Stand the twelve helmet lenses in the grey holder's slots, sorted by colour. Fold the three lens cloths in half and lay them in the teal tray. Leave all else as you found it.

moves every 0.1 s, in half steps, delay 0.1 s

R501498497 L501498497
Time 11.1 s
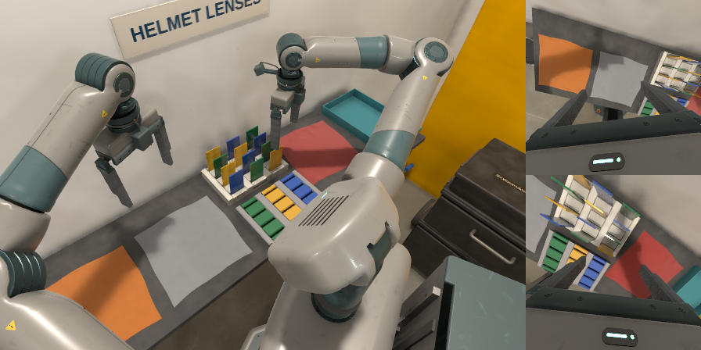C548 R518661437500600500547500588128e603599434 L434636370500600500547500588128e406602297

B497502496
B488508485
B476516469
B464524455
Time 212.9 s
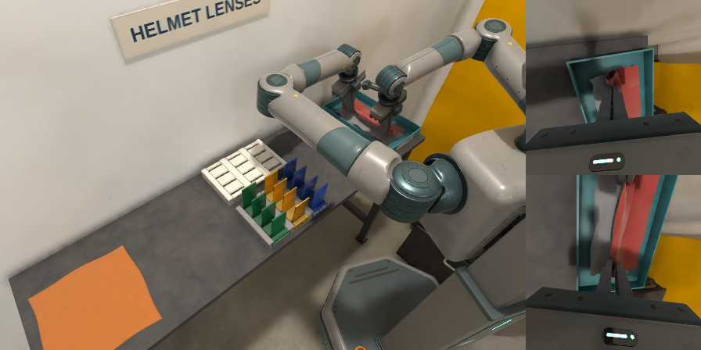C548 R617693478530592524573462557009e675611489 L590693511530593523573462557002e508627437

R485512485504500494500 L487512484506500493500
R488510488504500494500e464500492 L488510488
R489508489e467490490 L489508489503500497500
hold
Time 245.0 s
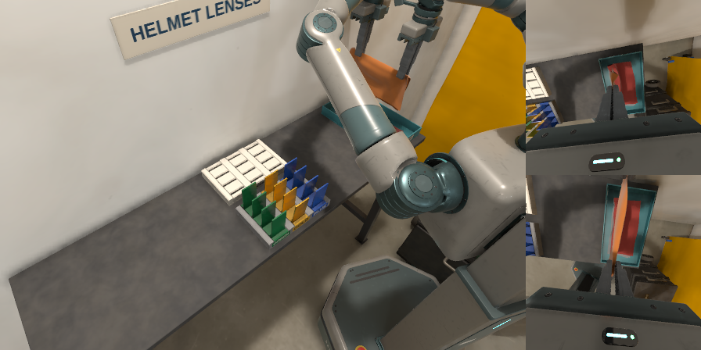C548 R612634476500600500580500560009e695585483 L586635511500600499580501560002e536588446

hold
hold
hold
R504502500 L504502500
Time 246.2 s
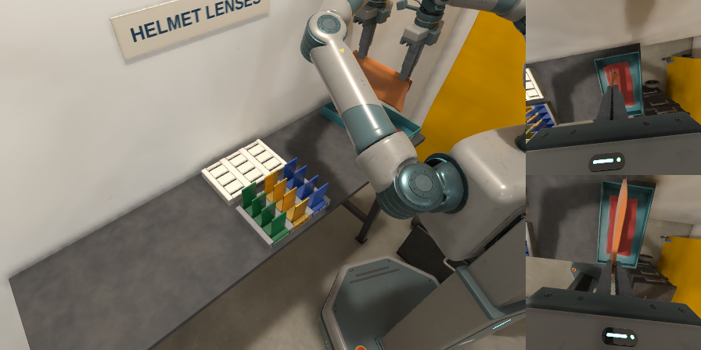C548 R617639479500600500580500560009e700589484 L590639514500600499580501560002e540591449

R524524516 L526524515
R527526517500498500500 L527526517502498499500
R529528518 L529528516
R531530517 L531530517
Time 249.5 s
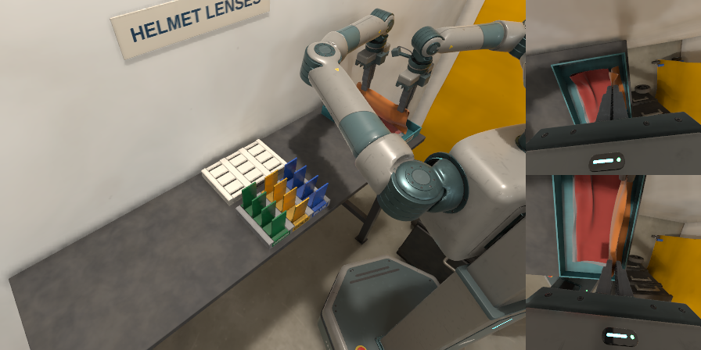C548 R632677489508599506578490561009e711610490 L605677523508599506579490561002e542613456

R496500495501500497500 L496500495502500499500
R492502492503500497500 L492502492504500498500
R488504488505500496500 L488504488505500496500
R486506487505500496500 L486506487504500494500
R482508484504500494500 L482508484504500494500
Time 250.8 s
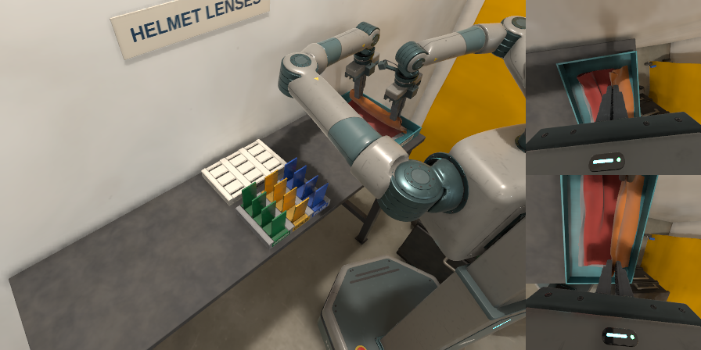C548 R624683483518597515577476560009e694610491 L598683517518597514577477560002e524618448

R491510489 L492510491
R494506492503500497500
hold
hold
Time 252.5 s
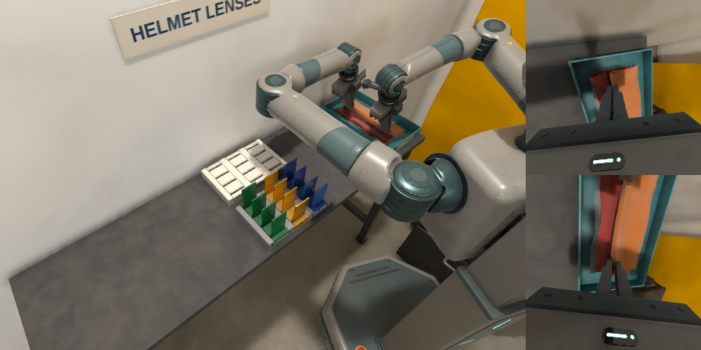C548 R617691477530592524573462557009e673610489 L590691511530592524573462557002e507627436

R489512489504500494500e460492489 L488512488504502494500
R492510491503500497500e471500493 L491510489504500494500
R494506492
R500502496502500499500
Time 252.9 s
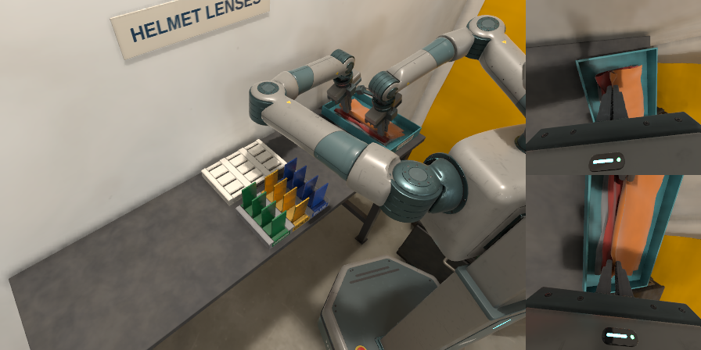C548 R614694476533591526572458556009e668608487 L588694509533591526571458556002e503630433

R503500497
hold
hold
hold
hold
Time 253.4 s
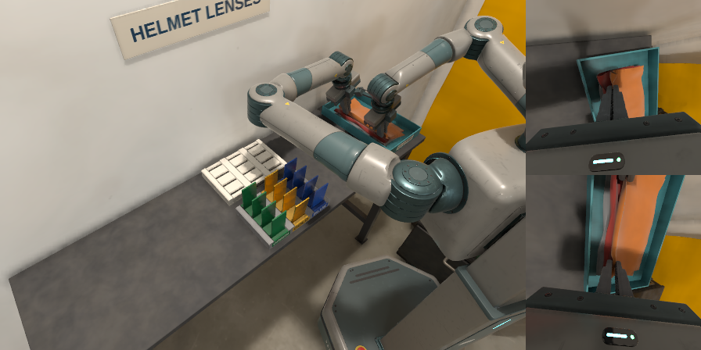C548 R614694475533591526571458556009e667608487 L588694509534591526571457556002e503630433

R502498499 L502498499
L503498501
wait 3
R504498498500500500520 L502498499500502500526
hold
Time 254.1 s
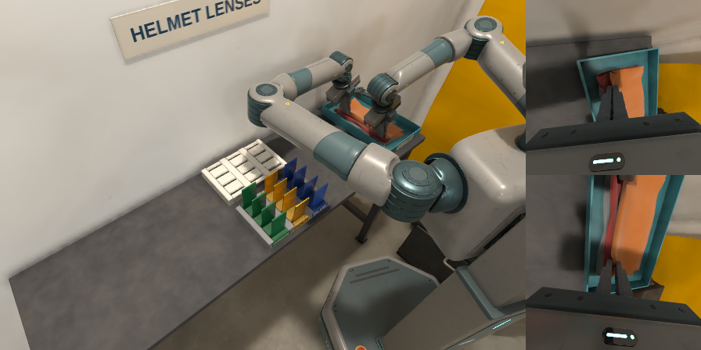C548 R614694475533591526571458556009e667608487 L588694509534591526571457556002e503630433

hold
hold
R502498499
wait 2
R501492497 L501492497
R498486496499500503500 L500484496499498503500
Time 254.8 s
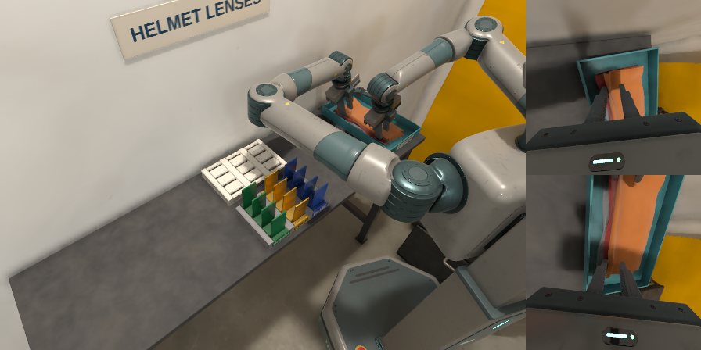C548 R614694475534591526571458556029e667608487 L588694509534590526572457555028e503630433

R498478494 L499476494
R498472494497500503500 L499470492498500505500
R497464493497500503500 L497464493498500505500
R495458493496500506506 L494458492496500506506
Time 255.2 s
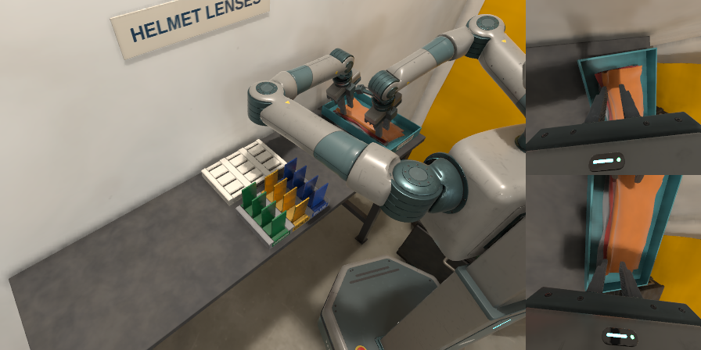C548 R614691475532591525572459556029e669606487 L587691508532591525572459556028e504627433

R492454492495500509500 L494452492494500507500
R492450491492500512521 L493448490491500510518
R492442491487500516500 L496440491487500516500
R493438490484500520519 L496438491483500522520e546436532
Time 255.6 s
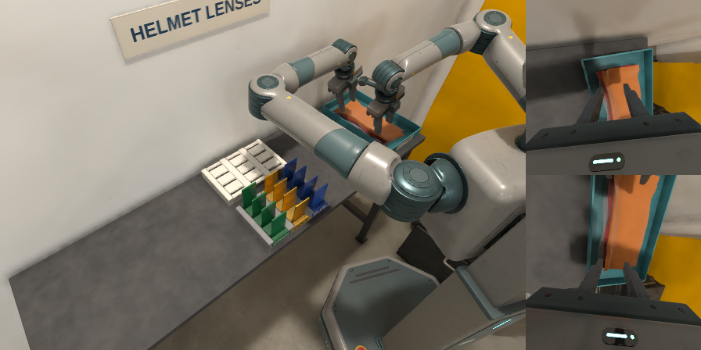C548 R612683474528594522574465558052e673602487 L586683507528593522574464558051e506621435

R494434492483500522500 L495434493482500525500e554432536
R497434493483500522522 L495434493482500523522e555434533
R498436494483500520500 L495434493483500522500
R498440494484500520517 L495438493484500520516
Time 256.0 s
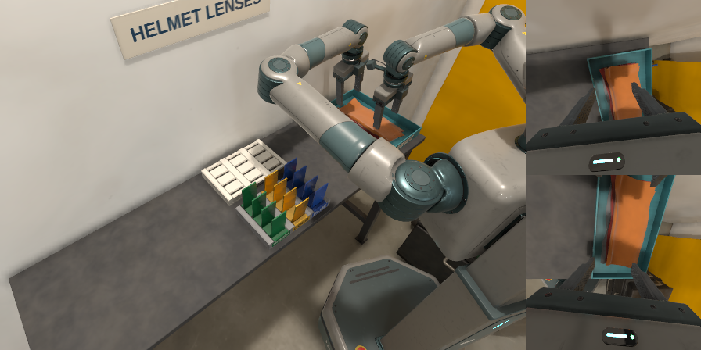C548 R611672472516598513577480560093e683599488 L585673506516598512577480560093e514610440

R499446494486500517500 L498444494486500519500
R499452494487500516511 L498452496489500515512
R499458494490500513500 L499456498490500513500
R500464496491500510507e528494499 L499462498492500512507
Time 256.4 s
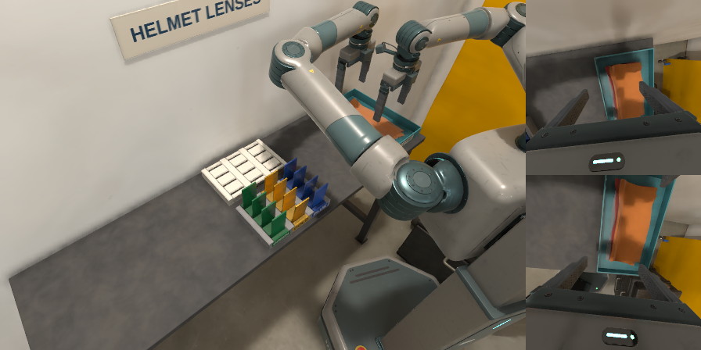C548 R611664472505600505579493562121e690599488 L584664506506600505579493561121e521603443

R500470496493500509500 L499468498493500509500
R501476497494500507500 L498476496495500509500
R501484497 L499484498
hold
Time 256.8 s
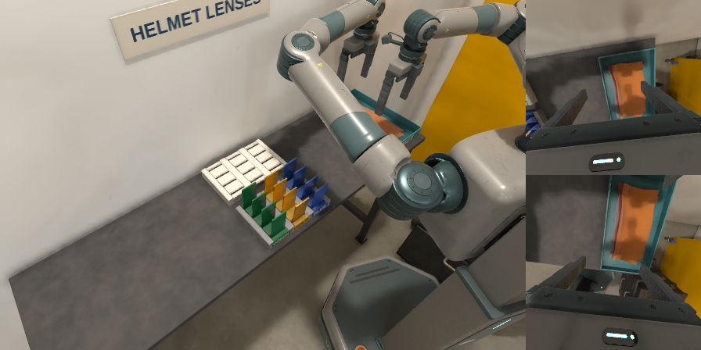C548 R611659471500600501579499562128e693597488 L584659506500600501579499562128e525599444

hold
hold
hold
hold
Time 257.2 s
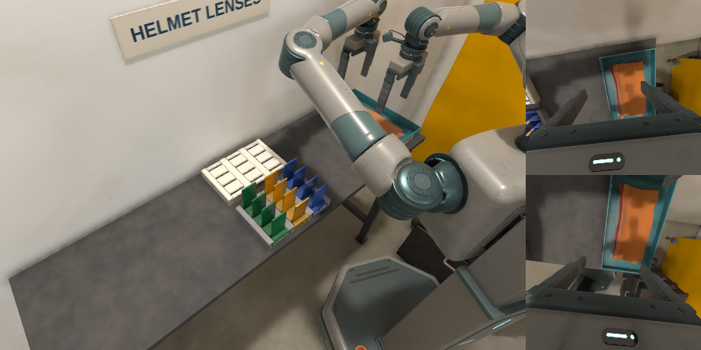C548 R610658471500600500579500562128e693597488 L583658506500600500579500562128e525599444

hold
hold
hold
hold
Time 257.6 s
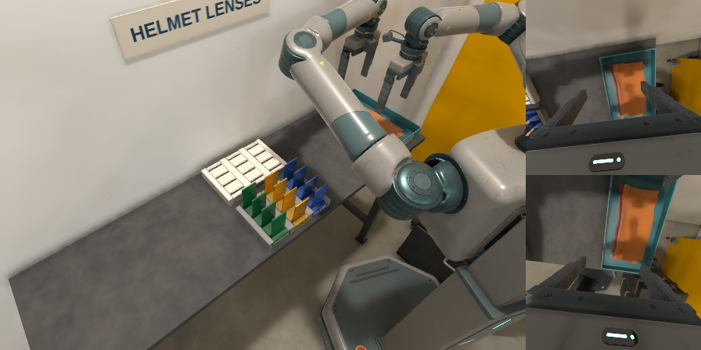C548 R610658471500600500579500562128e693597488 L584658506500600500579500562128e525599444

hold
hold
hold
hold
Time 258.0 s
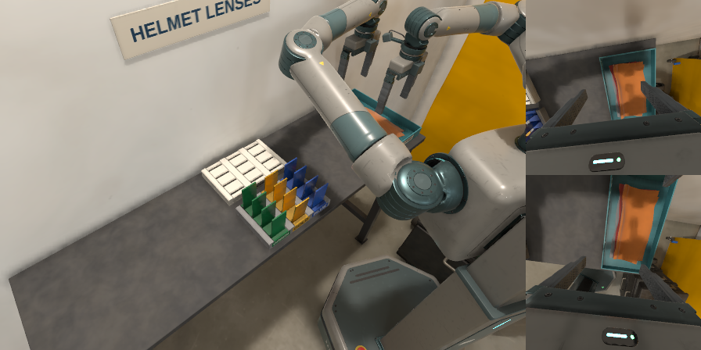C548 R610658471500600500579500562128e693597488 L584658506500600500579500562128e525599444

done
